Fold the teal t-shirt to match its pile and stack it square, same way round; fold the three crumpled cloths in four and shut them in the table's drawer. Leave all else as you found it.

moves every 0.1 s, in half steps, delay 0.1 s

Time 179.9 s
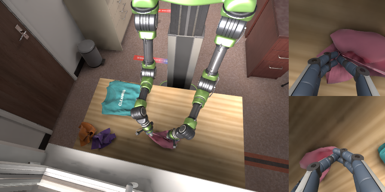C563 R476786322499600494439504579000t500499643i512499645m488504647e481747422 L518804313500600500401500512000t500508646i512495647m488496647e575742388

hold
hold
L501504502
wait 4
R502494499 L503492503
R504488499503498501500 L503478503
R506478498503496501500 L503458503
R508470499501494502500 L504440501498500501500
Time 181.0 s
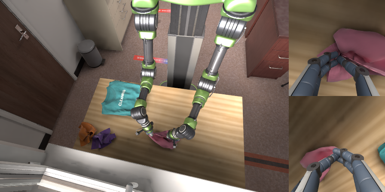C563 R476786321499600495439504579000t500499643i512499645m488504647e481747422 L519804314500600500401501512000t500507646i512495647m488497647e575742389

R510464499498492501500 L506430500496500501500
R511464501496492501500 L508426499494498502500
R510462499496490501500 L508426498492496502500
R509464501494490502500 L510428497490494503500
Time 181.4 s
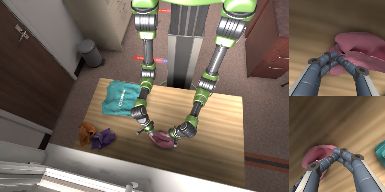C563 R477781321499600494436503576000t500499643i512499645m488504647e481746420 L519793313500600498401500512000t500507645i512495647m488497647e576742390

R508462499494488502500 L510428497490492503500t500470480
R509464501492488502500 L511428496490492503500
R509464501492488502500 L511426496490492503500m500524486
R509464501492488502500 L511430496490494503500
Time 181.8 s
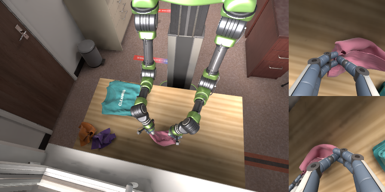C563 R478775321498600491431505572000t500499643i512499645m488504647e481746420 L521781312498600492400499508000t500507645i512495647m488497647e577743391

R507470502494490502500 L510440497492494502500
R504474501496492501500 L508452498494496502500
L504470499
L502484499498498501500
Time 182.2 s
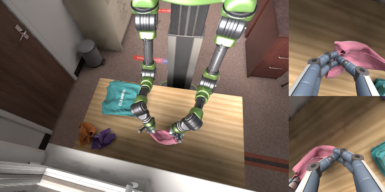C563 R479770320497599487427507567000t500499643i512499645m488504647e481746419 L522771312497599488400498505000t500507645i512495647m488497647e578743391

hold
hold
hold
R503498501
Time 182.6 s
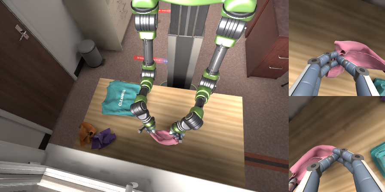C563 R479769320497599487426507567000t500499643i512499645m488504647e481746419 L522769311497599487400497504000t500507645i512495647m488497647e578743391

hold
R504498501
hold
hold
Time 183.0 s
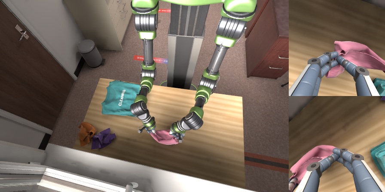C563 R480769320497599487426507567000t500499643i512499645m488504647e481746419 L522769311497599487400497504000t500507645i512495647m488497647e578743391

hold
hold
hold
hold
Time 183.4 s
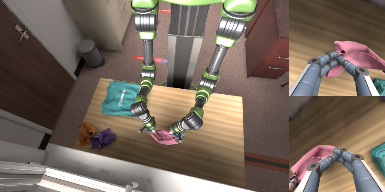C563 R480769320497599487426507567000t500499643i512499645m488504647e481746419 L522769311497599487400497504000t500507645i512495647m488497647e578743391

hold
Lt500477486i500519489m500517490
Lt500495495i500502496m500500497
Lt500511500i500488499m500486500
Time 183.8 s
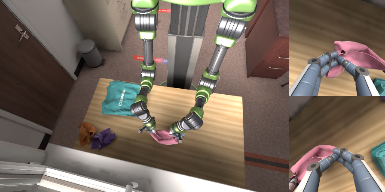C563 R480769320497599487426507567000t500499643i512499645m488504647e481746419 L522769311497599487400497504000t500507645i512495647m488497647e578743391

Lt500515501i500485500m500483501
Lt500516502i500484501m500482501
Lt500508501i500492501m500491501
Lt500502500m500497500
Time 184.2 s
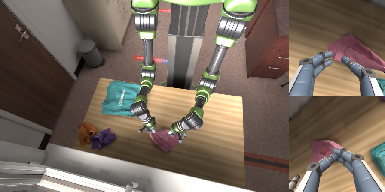C563 R480769320497599487426507567000t500499643i512499645m488504647e481746419 L522769311497599487400497504024t500521646i512480646m488480647e578743391

Lm500501500
Li500501500
hold
hold
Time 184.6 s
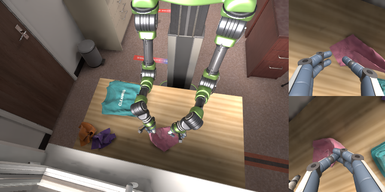C563 R480769320497599487426507567000t500499643i512499645m488504647e481746419 L522769311497599487400497504026t500522645i512479647m488479647e578743391

hold
hold
R502488506498502501500 L505498503501498502500
R502476512494504502500 L510496505503494503500
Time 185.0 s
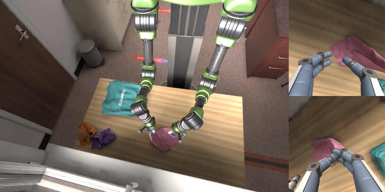C563 R480769320497599487426507567000t500499643i512499645m488504647e481746419 L522769311497599487400497504025t500522645i512480647m488479647e578743391

R502458520490508501500 L518492509507488508500
R502446525488510502500 L525490511507484510500
R503438528487512500500 L527488512508482512500
R503434528487514500500 L529490512511482513500
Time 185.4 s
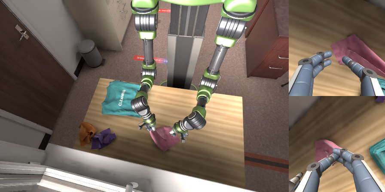C563 R480762323496598482429510570000t500499643i512499645m488504647e482747422 L525768312493599490400493497025t500522645i512480647m488479647e579744392

R503434530487514500500 L529488512511482513500
R503436530487514500500 L528490516511482513500
R503440530488512502500 L527492519513480513500
R503446530487510500500 L524494524516476516500
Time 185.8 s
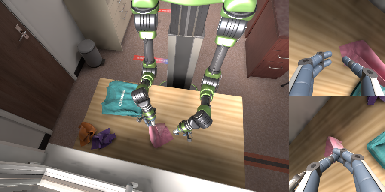C563 R480751327494597475435515574000t500499643i512499645m488504647e483748425 L530767314486599495402486486025t500522645i512480647m488479647e582745395

R505450530487508500500 L523496524516474518500
R505452530489508499500 L521498527517472520500
R507452529489508499500 L522498529519470519500
R507454529490508501500 L521500531519470519500
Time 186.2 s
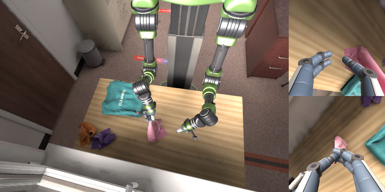C563 R481743332493595469438521576000t500499643i512499645m488504647e483749428 L533766318477597501407478470025t500522645i512480647m488479647e586747399

R508454531489506499500 L521500531519470519500
R508454531489506499500 L521500531519470519500
R506454532489508499500 L521500533519470521500
R505456530490508501500 L521500531519472519500
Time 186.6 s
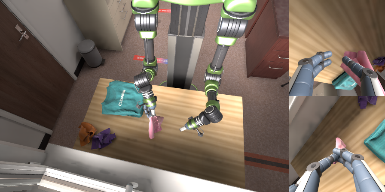C563 R482735336492593463441526577000t500499643i512499645m488504647e484749431 L536766323465593507417472452025t500522645i512480647m488479647e589749406

R506462525492506501500 L517500528516476518500
R504468520494504500500 L513500521513482513500
R502480514 L508500512507488508500
L504500507
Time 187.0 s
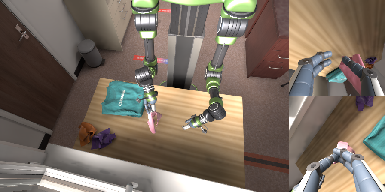C563 R483729340490591459444529578000t500499643i512499645m488504647e484749432 L539766328455589510427470439025t500522645i512480647m488479647e592750413

hold
hold
hold
hold
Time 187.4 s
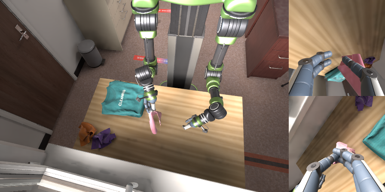C563 R483729341490591459444529578000t500499643i512499645m488504647e484749432 L539766328454588510428470437025t500522645i512480647m488479647e592750414

hold
hold
hold
R499500503
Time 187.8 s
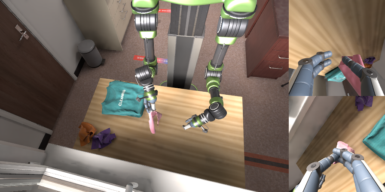C563 R483729341490591459444529578000t500499643i512499645m488504647e484749432 L539766328454588510428470437025t500522645i512480647m488479647e592750414

hold
hold
hold
R501498502
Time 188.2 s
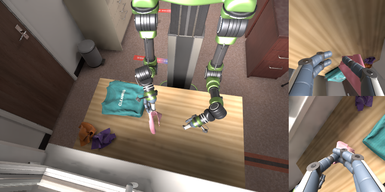C563 R483729341490591459444529578000t500499643i512499645m488504647e484749432 L539766328454588510428470437025t500522645i512480647m488479647e592750414

hold
hold
hold
hold
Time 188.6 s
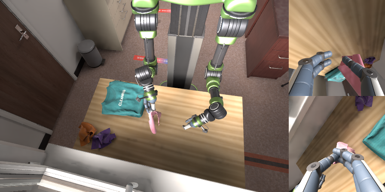C563 R483729341490591459444529578000t500499643i512499645m488504647e484749432 L539766328454588510428470437025t500522645i512480647m488479647e592750414

hold
hold
hold
hold
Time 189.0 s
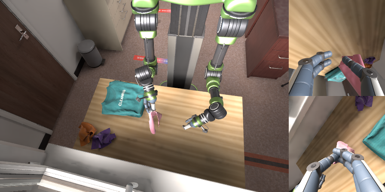C563 R483729341490591459444529578000t500499643i512499645m488504647e484749432 L539766328454588510428470437025t500522645i512480647m488479647e592750414

hold
hold
hold
hold
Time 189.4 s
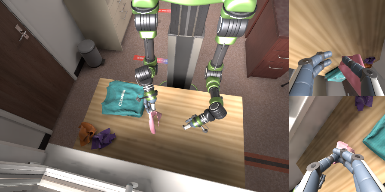C563 R483729341490591459444529578000t500499643i512499645m488504647e484749432 L539766328454588510428470437025t500522645i512480647m488479647e592750414

hold
hold
hold
hold
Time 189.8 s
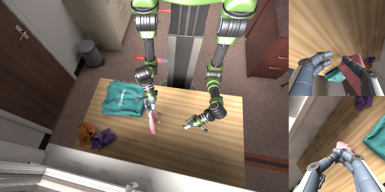C563 R483729341490591459444529578000t500499643i512499645m488504647e484749432 L539766328454588510428470437025t500522645i512480647m488479647e592750414

hold
hold
hold
hold
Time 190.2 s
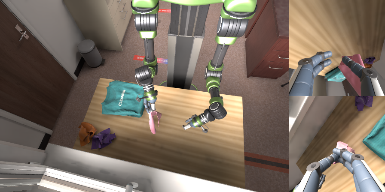C563 R483729341490591459444529578000t500499643i512499645m488504647e484749432 L539766328454588510428470437025t500522645i512480647m488479647e592750414

hold
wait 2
R500498500498496501500 L494498500502500499500t500506500i500494500m500494500
R497496499498492501500 L489498497504502499500t500507500i500492500m500493500
R496496495500486500500 L480498496506502500500
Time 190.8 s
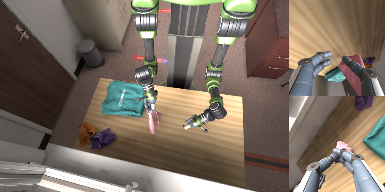C563 R483729341491591459444529578000t500499643i512499645m488504647e484749432 L539766328454588510428470437027t500523646i512479647m488478647e592750414

R494494494500482500500 L473498494508502499500
R493494492500478500500 L468498493510502499500
R493494492500478500500 L468496491512502498500
R495492491500478500500 L467496490512504498500
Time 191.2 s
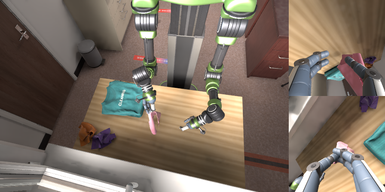C563 R482728339494591458437529572000t500499643i512499645m488504647e483749430 L535766327455588514427473437039t500529646i512472647m488473647e591750410

R495492491500478500500 L468496491512504498500
R496494493500476500500 L467496490510502499500
R493494492500476500500 L466496492511502501500
R493492492500476500500 L468498491511502501500
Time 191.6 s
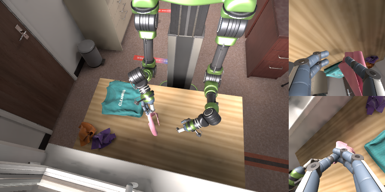C563 R481727337500591458428529563000t500499643i512499645m488504647e481748426 L529766325456587521426478437040t500529646i512472647m488472647e588748404

R495492491500476500500 L468498491513502500500
R495492491500476500500 L468498491512504498500
R495494491500476500500 L467496490510502499500
R493492492500478500500 L468496491510504499500
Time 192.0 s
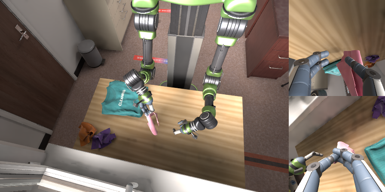C563 R480726336506591458420529553000t500499643i512499645m488504647e478747422 L524766323456586528425483436040t500529646i512472647m488472647e586747398

R495492491500478500500 L468496491510502499500
R495492491500478500500 L466498492512502498500
R495494491500476500500 L467496490510502499500
R495492491500476500500 L468498491511502501500
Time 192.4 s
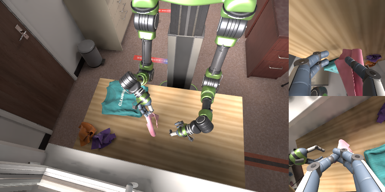C563 R480725334511591459414529542000t500499643i512499645m488504647e476745418 L518765322458584534424488437040t500529646i512472647m488472647e583745393

R495492491500476500500 L468496491511504501500
R495492491500478500500 L468498491513502500500
R493492492498478501500 L468496491512502498500
R495492491500478500500 L468498491510502499500
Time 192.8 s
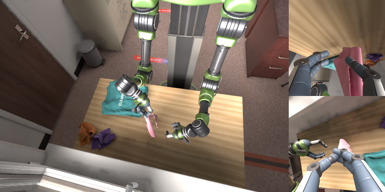C563 R479724332516591461409529530000t500499643i512498645m488504647e473743413 L513765320459581541423492437040t500529646i512472647m488472647e580742387

R495492491500476500500 L468498491510504499500
R495492491500476500500 L468496491510504499500
R495494491500476500500 L470496491510502499500
R496494493500480500500 L474496491508502499500
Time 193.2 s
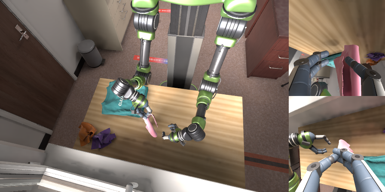C563 R478723330522591464406529517000t500500643i512498645m488504647e471741409 L507765319460579547421497438040t500529646i512472647m488472647e576739382

R498496494500486500500 L479498494506500500500
R499496498500492500500 L487500498504500501500
hold
L501498502
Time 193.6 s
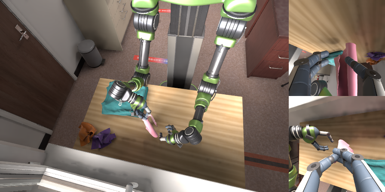C563 R477723329525591466405529508000t500500643i512498645m488504647e469739406 L503765317461577550421500439040t500529646i512472647m488472647e574736378

hold
hold
hold
hold
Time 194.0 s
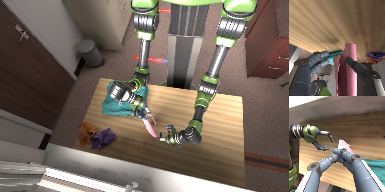C563 R477722329525591466405529508000t500500643i512498645m488504647e469739406 L503765317460577551421500439040t500529646i512472647m488472647e573736378

L503498501
hold
hold
hold
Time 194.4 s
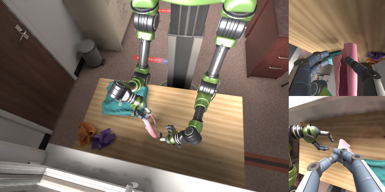C563 R477723329525591466405529508000t500500643i512498645m488504647e469739406 L503765317460577551421500439040t500529646i512472647m488472647e574736378

hold
hold
hold
hold
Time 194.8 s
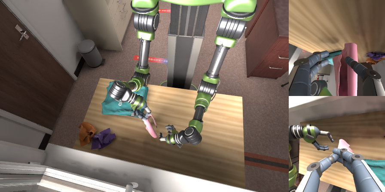C563 R477723329525591466405529508000t500500643i512498645m488504647e469739406 L503765317460577551421500439040t500529646i512472647m488472647e574736378

hold
hold
hold
hold
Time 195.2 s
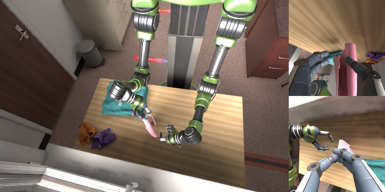C563 R477723329525591466405529508000t500500643i512498645m488504647e469739406 L503765317460577551421500439040t500529646i512472647m488472647e573736378

hold
hold
L497500505500502500500
L491500511500504500500
L483502518500508500500
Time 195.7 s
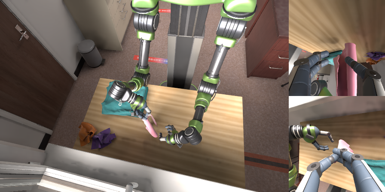C563 R477723329525591466405529508000t500500643i512498645m488504647e469739406 L503765317461577551421500439040t500529646i512472647m488472647e573736378

L478504522500510500500
L474506525500512500500
L473506528500512500500
L473506528500512500500
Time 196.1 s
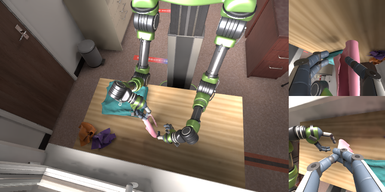C563 R477723329525591466405529508000t500500643i512498645m488504647e469739406 L500765320463577553418500443040t500529646i512472647m488472647e572736378

L475506527500512500500
L478504524500510500500
L483504518500508500500
L489502512
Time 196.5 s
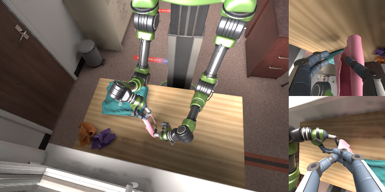C563 R477723329525591466405529508000t500500643i512498645m488504647e469739406 L495767324467577555414500449040t500529646i512472647m488472647e569735379

hold
hold
hold
hold
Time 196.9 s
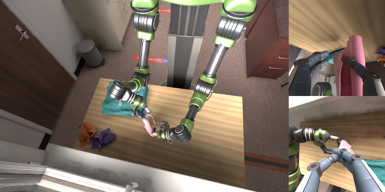C563 R477723329525591466405529508000t500500643i512498645m488504647e469739406 L494767326468577556413500450040t500529646i512472647m488472647e568735379

L503498501
hold
hold
hold
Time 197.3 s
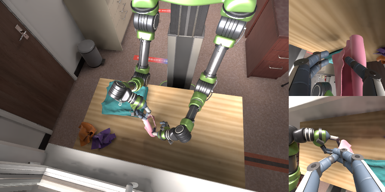C563 R477723329525591466405529508000t500500643i512498645m488504647e469739406 L494767326468577556413500450040t500529646i512472647m488472647e568735379

hold
hold
hold
hold
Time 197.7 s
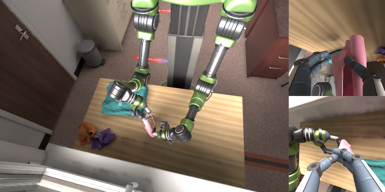C563 R477723329525591466405529508000t500500643i512498645m488504647e469739406 L494767326468577556413500450040t500529646i512472647m488472647e569735379

hold
hold
hold
hold
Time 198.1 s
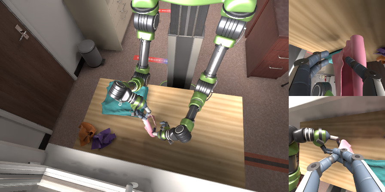C563 R477723329525591466405529508000t500500643i512498645m488504647e469739406 L494767326468577556413500450040t500529646i512472647m488472647e569735379

Lt500499500i500501500m500501500
L494502502t500495500i500506500m500505500
L488506502
L488506502t500495500i500505500m500505500
Lt500495500i500506500m500506500
Lt500495500i500505500m500505500
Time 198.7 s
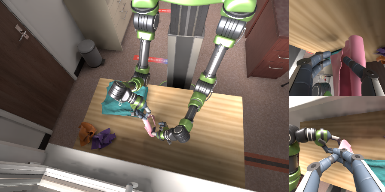C563 R477723329525591466405529508000t500500643i512498645m488504647e469739406 L492768326468577556413500450029t500523646i512478647m488478647e568735378

Lt500495500i500506500m500506500
Lt500495500i500506500m500506500
Lt500495500i500506500m500506500
Lt500495500i500506500m500506500
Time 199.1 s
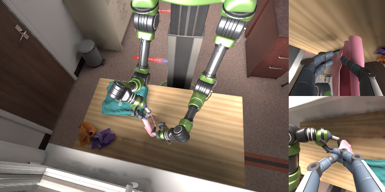C563 R477723329525591466405529508000t500500643i512498645m488504647e469739406 L492768326468577556413500450016t500517646i512484647m488484647e568735378

Lt500495500i500506500m500506500
Lt500495500i500506500m500506500
Lt500495500i500506500m500506500
Lt500495500i500506500m500506500
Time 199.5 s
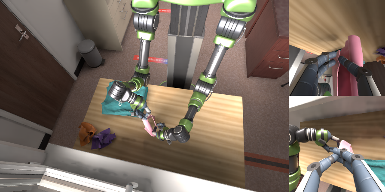C563 R477723329525591466405529508000t500500643i512498645m488504647e469739406 L492768326468577556413500450003t500511646i512491647m488491647e568735378

Lt500495500i500506500m500506500
Lt500495500i500506500m500506500
Lt500494499
Lt500492497i500507497m500507497
Lt500480489i500517491m500517491
